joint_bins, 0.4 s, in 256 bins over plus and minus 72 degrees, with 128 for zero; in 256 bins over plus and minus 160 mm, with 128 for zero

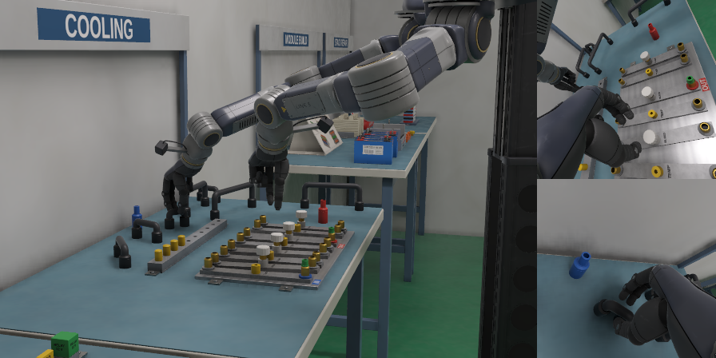R joints 5 66 -88 31 35 -69 95, 680 -177 49, 1 0 -100, 62 -79 0, 27, tips 15 26 124, 23 68 125, 6 67 125, -10 40 66, -21 39 60. L joints 52 73 -104 99 94 -48 -40, 422 96 128, 0 0 -100, -17 99 1, 35, tips 15 -22 125, 24 -72 126, 6 -72 125, -10 -40 66, -21 -39 59. Torso joints 670. Base. Camera 379 1584 440, 4 -98 -18, -100 -4 0

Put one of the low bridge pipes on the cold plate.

127 128 128 127 128 129 128 58 127 122 130 129 129 129 128 128 130 128 128 129 128 128 129 128 128 128 128 128 128 128 94 128 128 128 128 128 128 128 128 128 128 128 128 128 128 128 128 128 128 128
